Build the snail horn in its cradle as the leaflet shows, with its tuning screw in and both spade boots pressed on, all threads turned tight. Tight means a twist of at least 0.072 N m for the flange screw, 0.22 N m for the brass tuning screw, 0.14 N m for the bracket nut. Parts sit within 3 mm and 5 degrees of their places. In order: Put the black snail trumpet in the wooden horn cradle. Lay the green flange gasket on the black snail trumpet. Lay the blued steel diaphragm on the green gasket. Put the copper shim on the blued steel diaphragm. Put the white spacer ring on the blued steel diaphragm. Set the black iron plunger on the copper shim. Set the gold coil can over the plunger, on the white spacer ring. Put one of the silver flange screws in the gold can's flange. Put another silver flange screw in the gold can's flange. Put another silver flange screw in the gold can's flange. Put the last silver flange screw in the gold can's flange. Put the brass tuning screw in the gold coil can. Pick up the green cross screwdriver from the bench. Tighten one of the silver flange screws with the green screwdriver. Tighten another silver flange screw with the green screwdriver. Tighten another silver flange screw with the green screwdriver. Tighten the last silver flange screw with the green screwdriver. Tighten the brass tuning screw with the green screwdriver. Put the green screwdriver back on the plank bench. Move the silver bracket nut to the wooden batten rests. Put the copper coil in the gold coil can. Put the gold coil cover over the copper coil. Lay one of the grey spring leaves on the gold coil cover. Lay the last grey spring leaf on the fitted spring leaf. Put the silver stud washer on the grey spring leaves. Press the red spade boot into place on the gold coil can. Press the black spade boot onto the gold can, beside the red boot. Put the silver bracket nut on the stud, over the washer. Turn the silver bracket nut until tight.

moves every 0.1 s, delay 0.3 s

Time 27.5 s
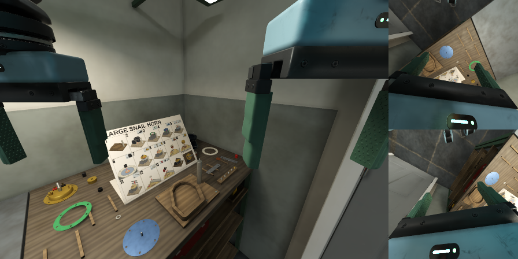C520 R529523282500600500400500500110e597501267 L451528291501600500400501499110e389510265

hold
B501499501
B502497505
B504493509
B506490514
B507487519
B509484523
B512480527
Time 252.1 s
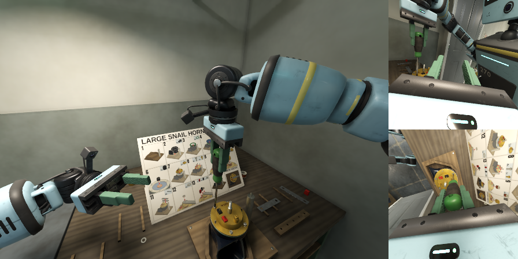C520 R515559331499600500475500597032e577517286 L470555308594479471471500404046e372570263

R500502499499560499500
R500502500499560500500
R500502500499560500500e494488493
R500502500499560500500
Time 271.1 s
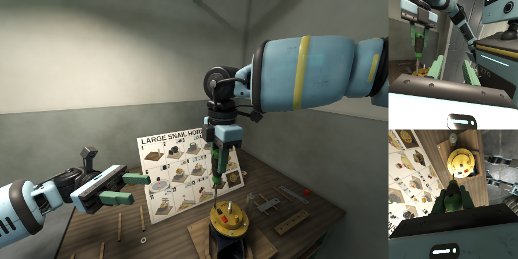C520 R515559331500600501532500405032e571501277 L470555308594479471471500404046e372570263

R500500500500447500500
R500500500500443500500
R500500499500443500500
R500500500500443500500
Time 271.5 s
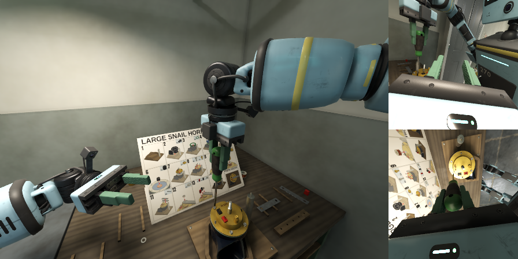C520 R515557331500600500559500419032e573505280 L470555309594480471471500404046e372571263

R500500500500443500500e504509504
R500500500501443500500
R500499499501442500500
R500500500500443500500
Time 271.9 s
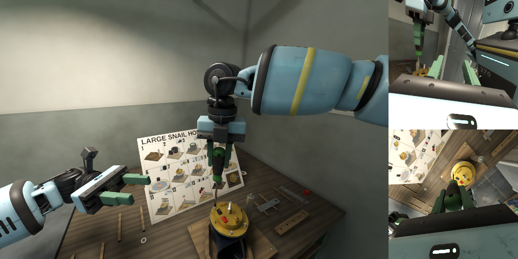C520 R515558331500600500600500491032e575510283 L470555309594480471471500404046e372571263

R500500500500443500500
R500500500500443500500e501508504
R501500500500443500500
R500500500500443500500
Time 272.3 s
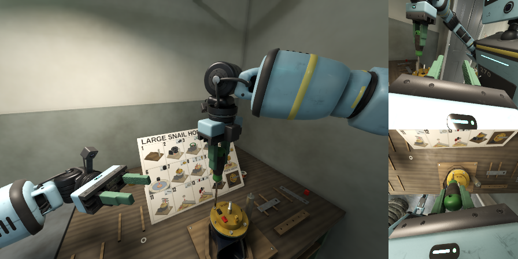C520 R515557331500600500565500576032e577516286 L470555308594480471471500404046e372571263

R500500500500443500500
R500500500500443500500e500506503
R500500500501443500500
R500499500501443500500
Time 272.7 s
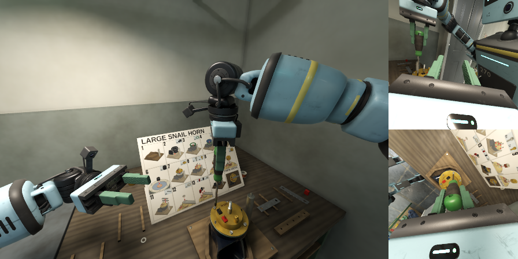C520 R515557331500600500495500600032e577518287 L470555308594480471471500404046e372570263

R500500500500443499500
R500500501500442499500
R500500500500443500500e500505502
R500500500500443500500
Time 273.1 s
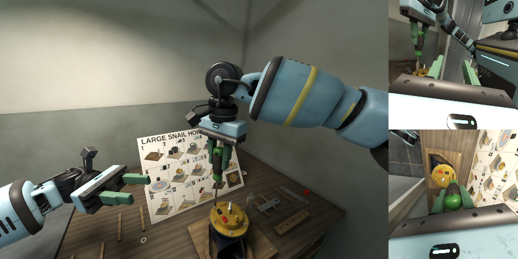C520 R515557331500600500422499562032e577522289 L470555308594480471471500404046e372570263

R500500500500460500500
R500500500500482500500
hold
hold
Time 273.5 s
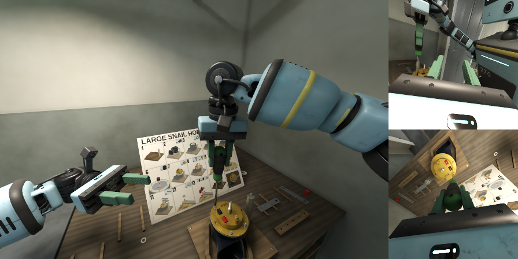C520 R516557331500600500402500482032e577525290 L470555308594480471471500404046e372570263

R499501500e499496499
R499502500e501494497
R499505499e502496498
R500508499500503500500e502498499
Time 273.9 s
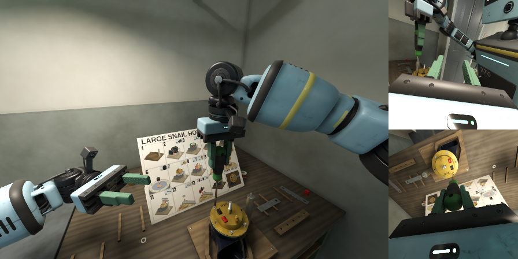C520 R516557331500600500406500466032e577525290 L470555308594479471471500404046e372571263

R500506500500517500500e501497499
R500503500500533500500e501496498
R500503500499547500500
R500503500499555500500
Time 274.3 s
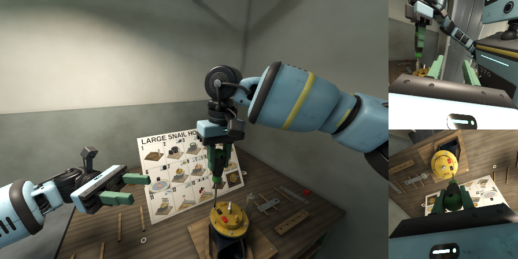C520 R515559331500600500405500468032e578523289 L470555308594479471471500404046e372571263

R500503500499559499500
R500503500499561499500e498491496
R501503500499561500500
R501503500499560500500
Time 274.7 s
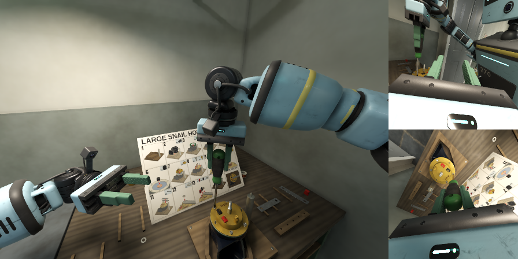C520 R515559331500600500405499531032e578521288 L470555308594479471471500404046e372571263

R500503500499557499500
R500503499499554499500
R500503499499555499500
R501503499498558500500
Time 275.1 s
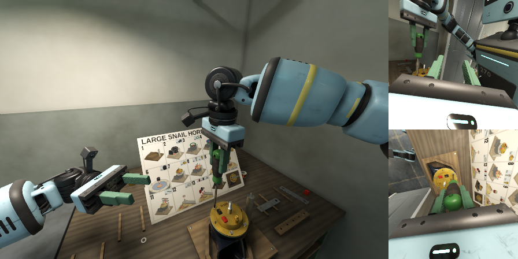C520 R515559331499600500465499594032e578518287 L470555309594480471471500404046e372571263

R500503499498560500500
R500503499498560500500e496489494
R500503499498561500500
R500503499498560500500
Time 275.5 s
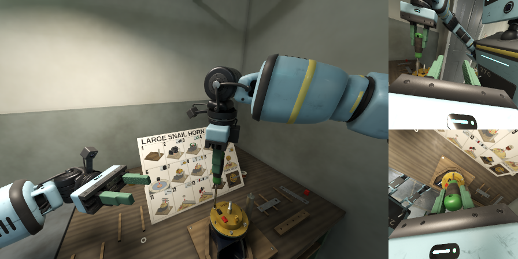C520 R515559331499600501545500589032e577515285 L470555308594479471471500404046e372571263

R499503499498561500500
R499503499498561500500e493488494
R499503499499560500500
R499504499499560500500
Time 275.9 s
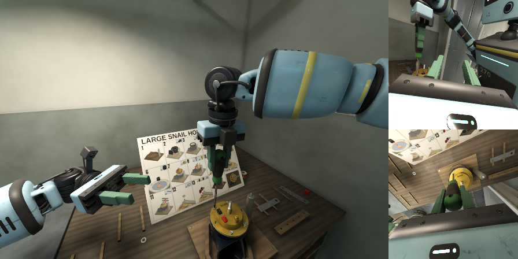C520 R515559331499600501598501521032e576510282 L470555308594479471471500404046e372570263

R499504500499560500500
R499504500499560501500e490488492
R499502500499540501500e493492494
R499499500499512500500
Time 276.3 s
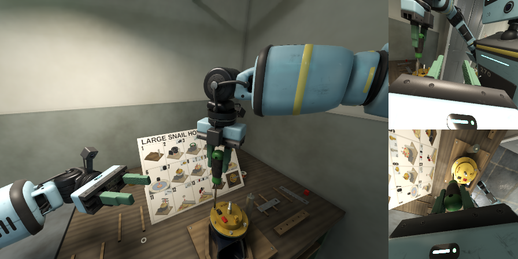C520 R515560331500600501577501437032e573505280 L470555309594480471471500404046e372571263

R499496500499498500500e503504503
R500493500499497501500e505505504
R501495500500483501500e506507505
R500498499501460500500e506509506
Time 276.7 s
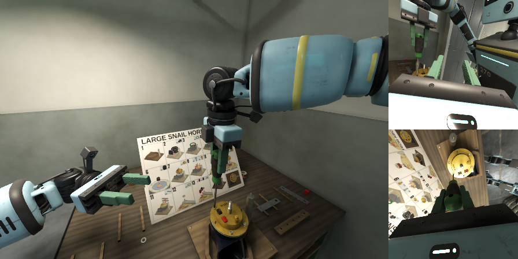C520 R515559331500600501532500405032e570501277 L470555308594479471471500404046e372571263

R500500499500447499500
R500499500500443500500
R500500500500443500500
R500500500501443500500
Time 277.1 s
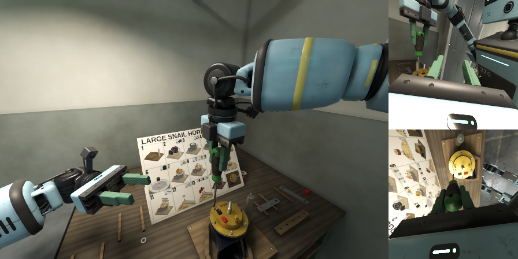C520 R515558331500600500558500419032e573504279 L470555308594480471471500404046e372571263

R500500500500443500500e503509505
R500500500500444500500
R500500500500444500500
R500500500500443500500
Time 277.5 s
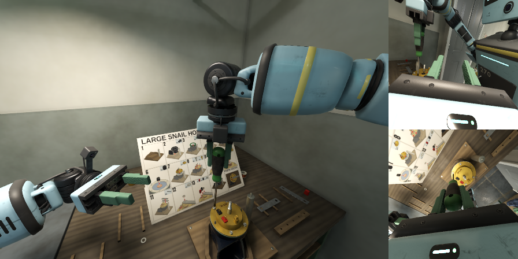C520 R515558330500600500600500491032e575510283 L470555308594480471471500404046e372570263

R500500500500443500500
R500500500501443500500e502507504
R500500500501443500500
R500500500500443500500
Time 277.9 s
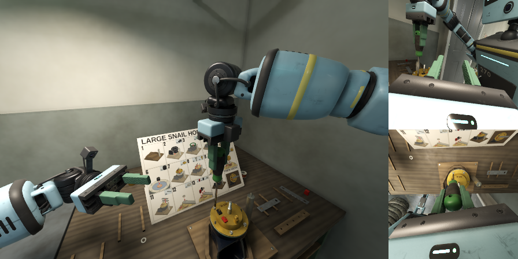C520 R515558331500600500572500569032e576514285 L470555308594480471471500404046e372570263

R500500500500443500500
R500500500500442500500e500507503
R500500500500442499500
R500499500500442499500
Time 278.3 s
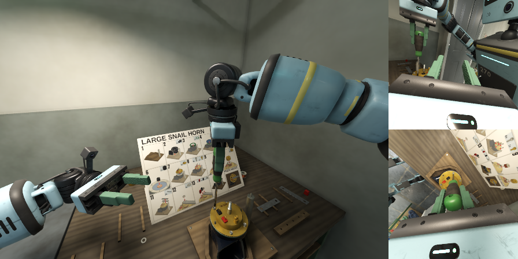C520 R515558331500600500496500600032e577518287 L470555309594480471471500404046e372571263

R500499500500443500500
R500500500500444500500
R500501500500443500500e500505502
R500500500500443500500
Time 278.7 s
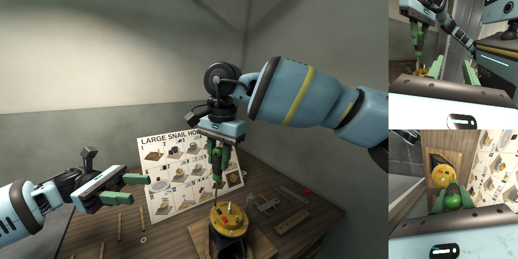C520 R515557331501600500421500561032e577522289 L470555308594479471471500404046e372570263

R500499500500460500500
R500500500500483500500
hold
hold
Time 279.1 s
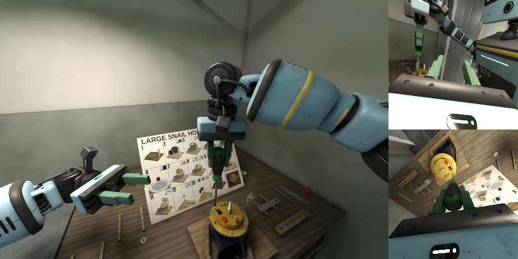C520 R515557331500600500402500481032e577524290 L470555308594480471471500404046e372570263

R500500500e501496498
R500501500e500494498
R499505500e502497498
R499508499500502500500e502498499
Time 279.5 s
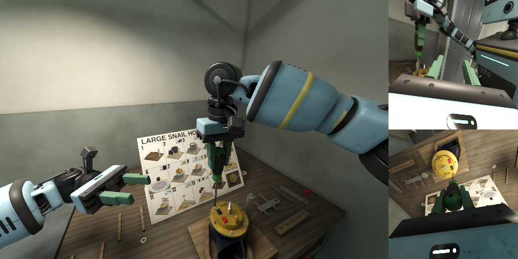C520 R515558331500600500406500467032e577525290 L470555308594480471471500404046e372570263

R500506500500516500500e503498498
R501502500500533500500e501495498
R501502500500547500500
R500502500500556500500
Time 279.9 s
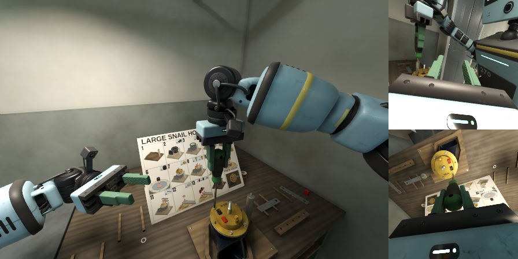C520 R515560330500600500405500468032e577524289 L470555308594479471471500404046e372571263

R500502500499559500500e498492497
R500503500499561499500
R500503500499561499500
R501503500499559499500e498490495
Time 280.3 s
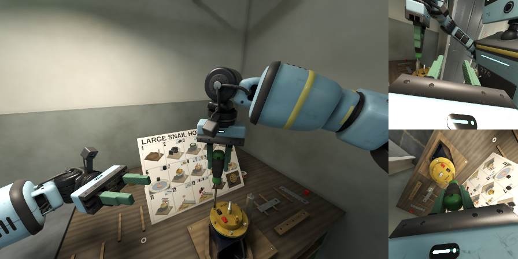C520 R515560331499600500405499530032e578521288 L470555309594480471471500404046e372571263

R501503500499557500500
R501503499499554499500
R500503499499555499500
R500503499499558499500
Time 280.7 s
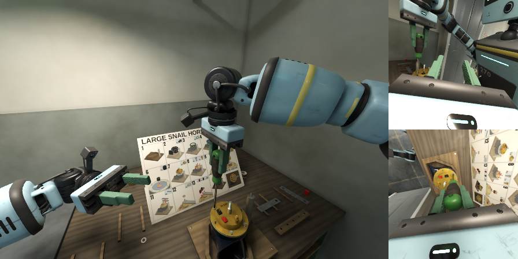C520 R515560331499600500464500593032e577517286 L470555308594479471471500404046e372571263

R500503499498560500500
R500503499498560500500
R500500500500495500500
hold
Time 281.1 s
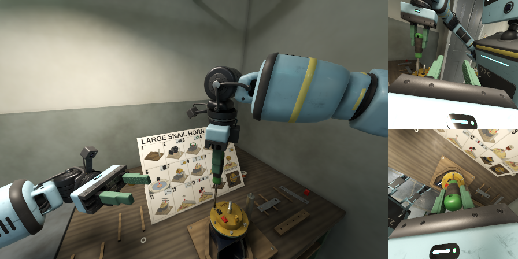C520 R515559331500600501545499589032e577513284 L470555308594479471471500404046e372570263

hold
hold
hold
R500500500500505500500
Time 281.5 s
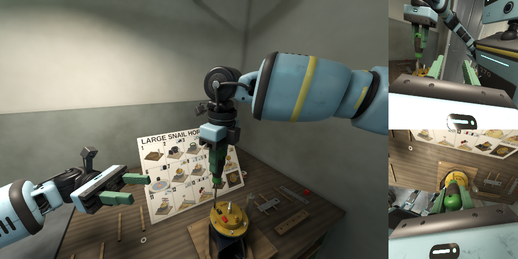C520 R515559331499600501562499578032e577513284 L470555308594479471471500404046e372570263

R500500500500510500500
R500500500500512500500e498494497
R500500500500512500500
hold
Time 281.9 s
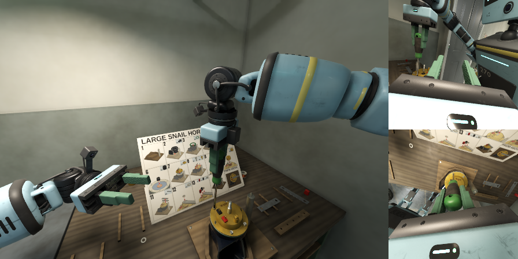C520 R515559331499600501563500578032e577513284 L470555308594480471471500404046e372570263

R500500500500502499500
hold
R500500500500501500500
hold
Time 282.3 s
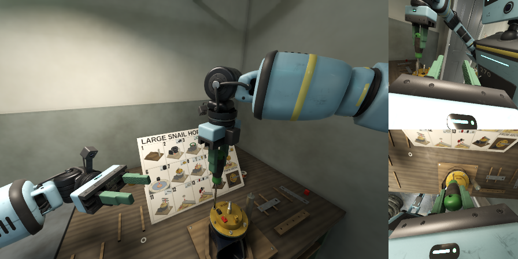C520 R515559331499600501574500568032e577511283 L470555308594480471471500404046e372570263

hold
R500500500500497500500
R500500500500494500500
R500498500500495500500
R500496500
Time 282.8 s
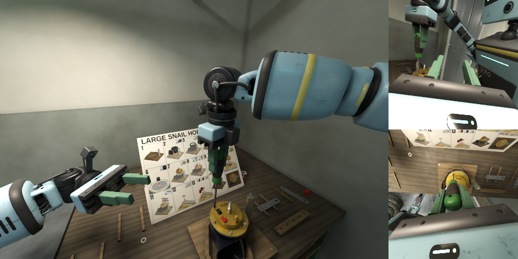C520 R515559331500600501574499568032e576511283 L470555308594480471471500404046e372570263

R500493500500499500500
R500493500
R500495500
hold
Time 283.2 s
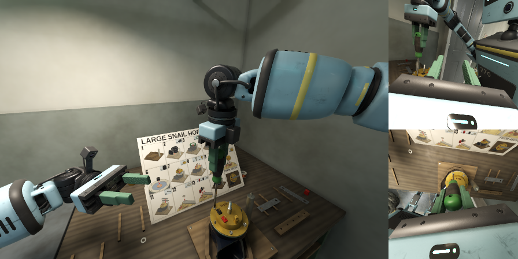C520 R515558331500600501570499572032e576512284 L470555308594480471471500404046e372570263

hold
hold
R501494500500494500500
R503488501500485500500
R507486504500472500500
